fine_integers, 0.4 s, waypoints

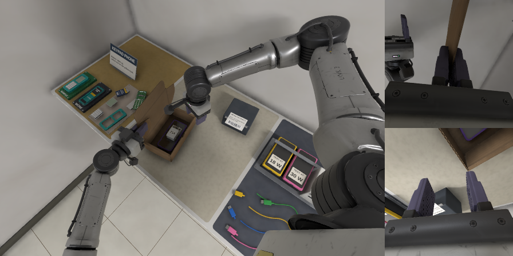R 429 -363 142, 0 0 -100, 96 -28 0, 50. L 548 -201 146, 15 -97 -17, 99 15 0, 6. Base. Head -52 61. Camera 201 -51 733, 30 -38 -87, -78 -62 0
42946,-36294,14231,25127,18845,1,5007,54808,-20144,14556,12180,14100,-10194,633,0,0,0,-9016,10618

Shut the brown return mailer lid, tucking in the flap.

45645,-42639,17480,28771,12622,40,9400,54841,-20190,14570,12173,14101,-10214,649,-16,-3,0,-9043,10600
